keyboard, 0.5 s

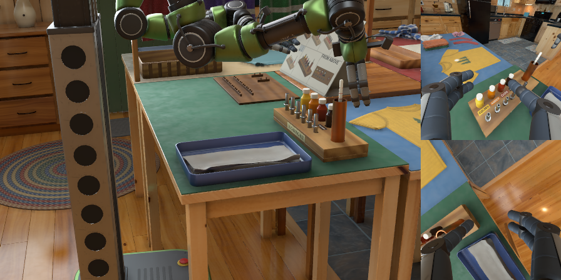R 342 371 1229, 22 98 2, -25 7 -97, 59, tips 0 -39 145, 12 37 146, -12 38 146. L 234 349 1667, 84 37 -40, -43 0 -90, 60, tips 0 39 145, 12 -38 147, -12 -38 147. Base. Camera 1389, -1 36 93, 100 3 0

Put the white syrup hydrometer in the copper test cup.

L> a17 f4 w81 i2 j6
